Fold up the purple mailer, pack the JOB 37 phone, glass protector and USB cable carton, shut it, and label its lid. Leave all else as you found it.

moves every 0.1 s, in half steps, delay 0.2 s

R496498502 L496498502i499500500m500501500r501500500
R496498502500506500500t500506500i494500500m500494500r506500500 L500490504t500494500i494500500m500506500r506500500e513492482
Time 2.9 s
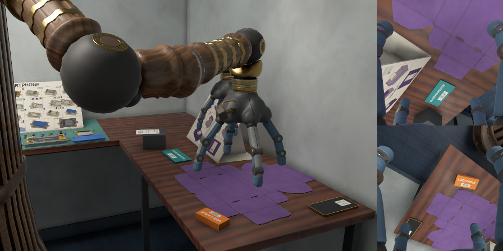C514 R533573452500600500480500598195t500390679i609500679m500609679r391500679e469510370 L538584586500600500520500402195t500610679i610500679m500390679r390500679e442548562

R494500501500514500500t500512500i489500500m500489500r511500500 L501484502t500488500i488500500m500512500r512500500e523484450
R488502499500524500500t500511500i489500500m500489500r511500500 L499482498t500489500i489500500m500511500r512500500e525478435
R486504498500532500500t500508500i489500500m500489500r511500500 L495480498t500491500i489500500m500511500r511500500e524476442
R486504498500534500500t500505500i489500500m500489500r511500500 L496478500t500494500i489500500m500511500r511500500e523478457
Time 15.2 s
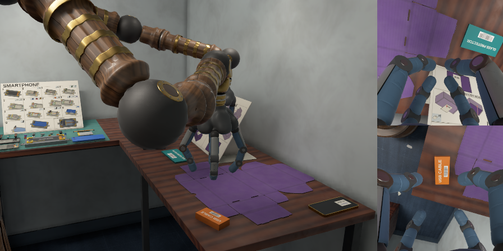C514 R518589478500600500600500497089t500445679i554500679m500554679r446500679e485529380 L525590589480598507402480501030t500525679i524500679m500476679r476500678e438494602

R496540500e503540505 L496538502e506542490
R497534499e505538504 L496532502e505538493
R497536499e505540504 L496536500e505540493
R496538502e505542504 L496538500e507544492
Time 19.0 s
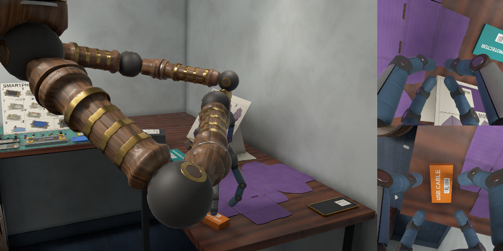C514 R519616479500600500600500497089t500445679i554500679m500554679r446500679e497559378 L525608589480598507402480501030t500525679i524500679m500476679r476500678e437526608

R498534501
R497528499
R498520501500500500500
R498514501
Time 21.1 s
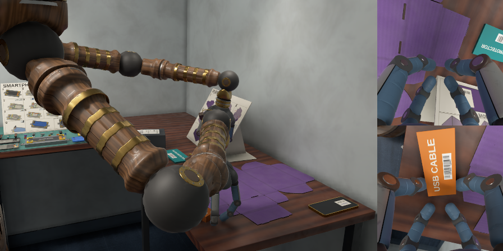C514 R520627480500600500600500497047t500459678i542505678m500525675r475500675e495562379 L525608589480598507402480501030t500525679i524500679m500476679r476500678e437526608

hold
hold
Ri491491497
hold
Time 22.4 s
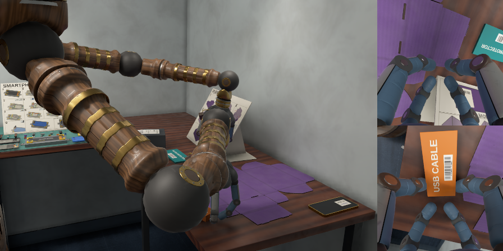C514 R519625480500600500600500497045t500459679i541505678m500523674r477500674e495561379 L525608589480598507402480501030t500525679i524500679m500476679r476500678e437526608

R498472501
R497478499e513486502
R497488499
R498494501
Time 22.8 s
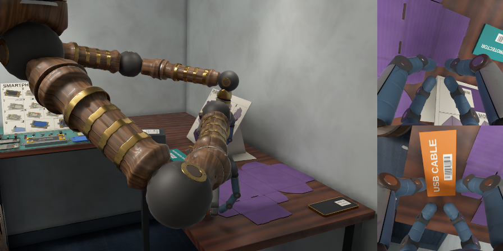C514 R519619480500600500600500497045t500458679i542504678m500523674r477500674e497559378 L525608589480598507402480501030t500525679i524500679m500476679r476500678e437526608

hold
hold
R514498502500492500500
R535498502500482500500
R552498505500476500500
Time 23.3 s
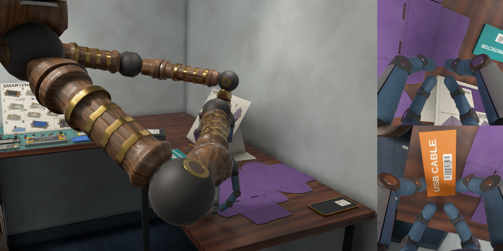C514 R520619480500600500600500498045t500458679i542504678m500523674r477500674e497558379 L525608589480598507402480501030t500525679i524500679m500476679r476500678e437526608

R564500505500470500500
R568500505500468500500
R571498506502468499500e529466521
R571496506502466499500
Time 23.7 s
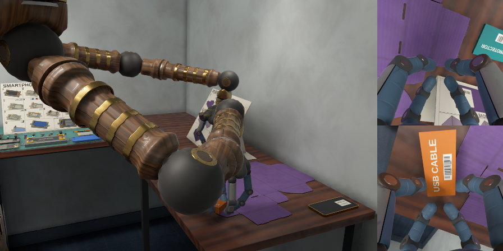C514 R533619480499600499598501518045t500458679i542504678m500523674r477500674e503552382 L525608589480598507402480501030t500525679i524500679m500476679r476500678e437526608

R571496506501466497500
R570498504501468497500
R570498504501468497500
R571498506501466497500e526476534
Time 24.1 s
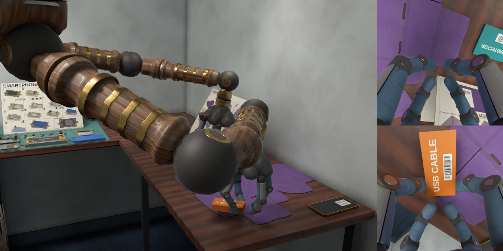C514 R549619482499600500590501543045t500458679i542504678m500523674r477500674e508546387 L525608589480598507402480501030t500525679i524500679m500476679r476500678e437526609

R569498507500466500500e528472537
R570496504500466500500
R570496504501468497500
R570498504501468497500
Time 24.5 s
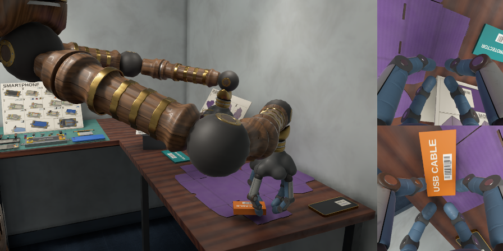C514 R565620483499600500576501565045t500458679i542504678m500523674r477500674e514540394 L525608589480598507402480501030t500525679i524500679m500476679r476500678e437526609

R571498506501466497500
R569496507501468497500e522482552
R564498505499470498500e521480554
R554498504499474498500
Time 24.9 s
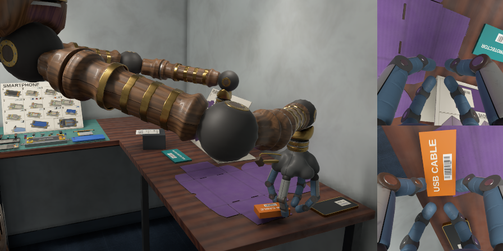C514 R582620484499600500557500582045t500458679i542504678m500523674r477500674e518536403 L525608589480598507402480501030t500525679i524500679m500476679r476500678e437526609

R540498504501480497500
R519496501501490497500
hold
R496496500499500498500i492490497
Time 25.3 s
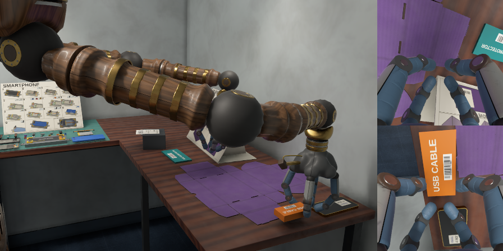C514 R593620484499600500542500591045t500458679i542504678m500523674r477500674e521534410 L525609589480598507402480501030t500525679i524500679m500476679r476500678e437526609

hold
hold
R498498501
R498502501
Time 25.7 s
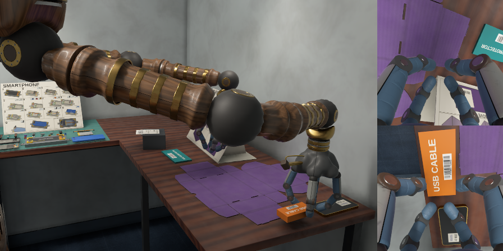C514 R593620484500600500542500591045t500458679i543504678m500523674r477500674e521534409 L525608589480598507402480501030t500525679i524500679m500476679r476500678e437526609

R496512500
R496520500
R498524501
R498520501
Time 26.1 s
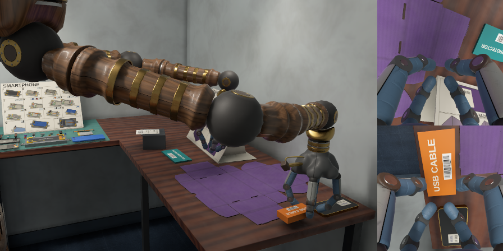C514 R593622484500600500542500591045t500458679i543503678m500523674r477500674e521536410 L525608589480598507402480501030t500525679i524500679m500476679r476500678e437526609

R496512500
R496506500
hold
hold
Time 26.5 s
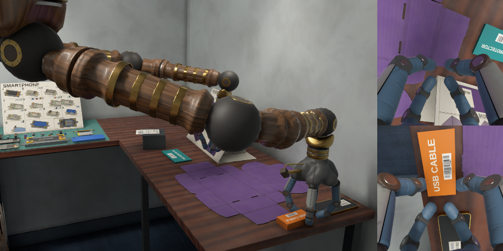C514 R593626484500600500542500591045t500458679i543503678m500523674r477500674e520538411 L525608589480598507402480501030t500525679i524500679m500476679r476500678e437526609

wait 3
R496496502
hold
hold
R498496501
hold
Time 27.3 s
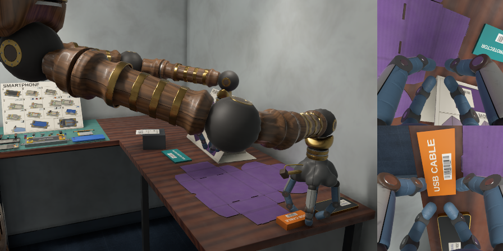C514 R593626484500600500542500591045t500458679i543503678m500523674r477500674e520538411 L525608589480598507402480501030t500525679i524500679m500476679r476500678e437526609

Rt500507497i493496498
Rt500502499i497498499
Rt500499500i501500500m500501500r499500500
Rt500498500m500502500r498500500
Rt500498500i502499500m500503500r497500500
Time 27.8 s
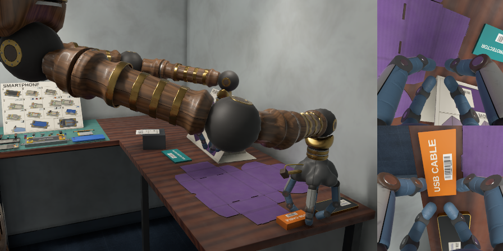C514 R593626485500600500542500591046t500458679i544505678m500523674r477500674e520538411 L525608589480598507402480501030t500525679i524500679m500476679r476500678e437526609

Rt500498500i502499500m500503500r497500500
Rt500495500i506498500m500509502r491500502
Rt500489500i512497500m500522504r478500504
Rm500523504r477500504
Rt500496500i505498500m500518503r482500503
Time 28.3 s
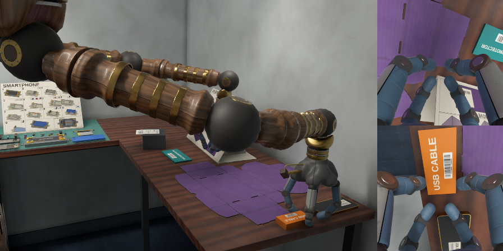C514 R593626485500600500542500591058t500453679i549503679m500530675r470500675e520538411 L525608589480598507402480501030t500525679i524500679m500476679r476500678e437526609

Ri500499500m500510501r490500501
Ri497499500
Rt500501500m500503500
Rm500503501
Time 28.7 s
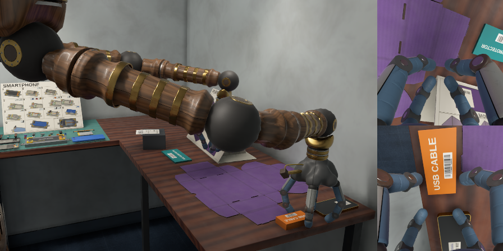C514 R593626484500600500542500591085t500446679i556501679m500550678r449500678e520538411 L525608589480598507402480501030t500525679i524500679m500476679r476500678e437526609

Rm500503501
R496494500m500504501r499500500
R496488502
R496476502
R496464505t500503500i498500500m500497500r502500500e509478509
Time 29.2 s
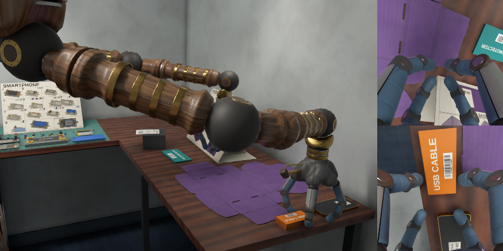C514 R593626484500600500542500591087t500447679i554500679m500554679r447500678e520538411 L525608589480598507402480501030t500525679i524500679m500476679r476500678e437526609

R489456510t500509500i492500500m500490500r508500500
R481454516498502501500t500512500i488500500m500487500r511500500
R468462526495506503500t500512500i488500500m500487500r511500500
R459470535491508505500t500512500i488500500m500487500r511500500
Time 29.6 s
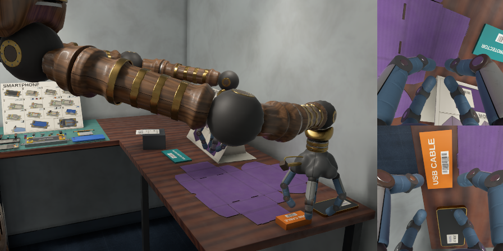C514 R592618486500600500542500591077t500453679i549500679m500549679r451500679e521533410 L525608589480598507402480501030t500525679i524500679m500476679r476500678e437526609

R451476539489510506500t500512500i488500500m500487500r511500500
R446480539489510506500t500512500i488500500m500487499r511500500e511490542
R446484539489510506500t500505500i488500500m500494499r512500500e510492545
R449484536490510507500t500505500i495500500m500494500r505500500e511492546
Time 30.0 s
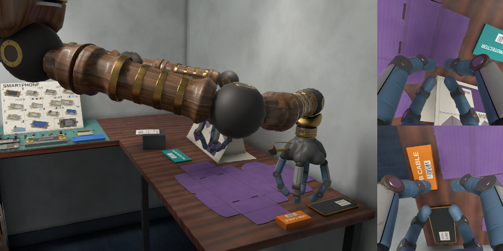C514 R583612493497600493548507588045t500468679i535500679m500533679r464500679e523530415 L525608589480598507402480501030t500525679i524500679m500476679r476500678e437526609

R457486529490510507500i495500500m500496500r505500500
R467488524493508504500t500504498i495500498m500495498r504500498
R481494515496504502500t500510495i485500493m500486493r515500493
Rt500500501i500499500m500499500r502500500
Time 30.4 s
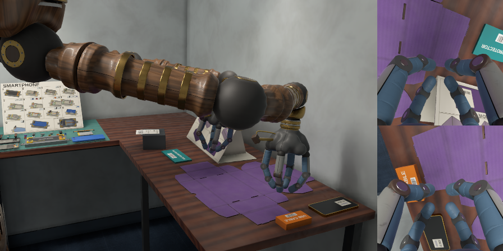C514 R573610500492599487554516583031t500475679i526500679m500526679r473500679e525529421 L525608589480598507402480501030t500525679i524500679m500476679r476500678e437526609

Rt500497502i504500502m500503502
hold
L496502502
R501510502 L498512505
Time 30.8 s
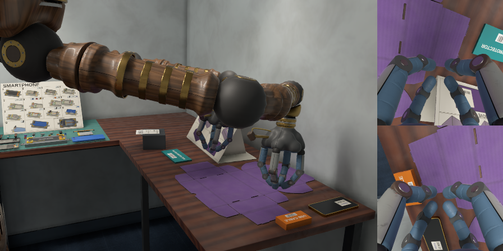C514 R572609502491599486554517582027t500476679i523500678m500523678r477500678e525529422 L525608589480598507402480501030t500525679i524500679m500476679r476500678e437526609

R505524504 L503526510
R508538507 L506540512
R511546508 L506548512500498500500
R508546507 L505548513
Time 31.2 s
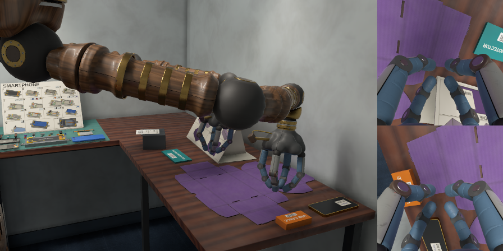C514 R573613502491599486554517582030t500475679i525500679m500524678r476500678e524532424 L526613591480598507402480501030t500525679i524500679m500476679r476500678e438529607

R505538504 L503540510
R502526504e499510523 L500530504e513512477
R499516503 L499518503
R498506501 L499506503
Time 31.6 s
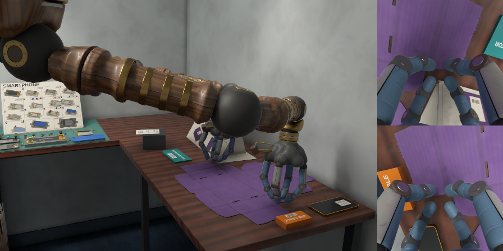C514 R575623503490598485554518582030t500475679i525500679m500524678r476500678e523536428 L527623593479598507402479501030t500525679i524500679m500476679r476500678e440533603

hold
hold
L496498500
hold
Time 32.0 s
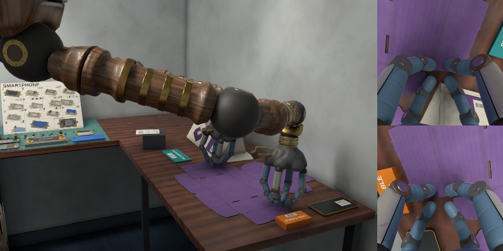C514 R575625504491599486554517582030t500475679i525500679m500524678r476500678e523536428 L528625593480598507402480500030t500525679i524500679m500476679r476500678e440533602

R497500499 L496502500
R497504499 L497506499
R496506502 L497508499
R496506502 L497506499
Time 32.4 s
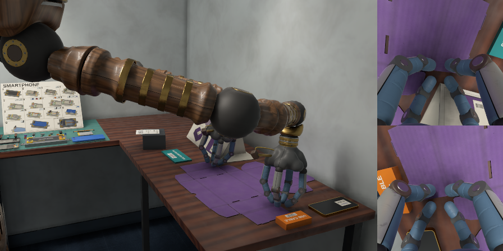C514 R575626503491599486554517582030t500475679i525500679m500524678r476500678e523537428 L528626593480598507402480500030t500525679i524500679m500476679r476500678e440534602

R497506499 L496506500
R497508499 L496510500
R498498501 L498498501i502499501
Ri501500501 L496498502m500498501
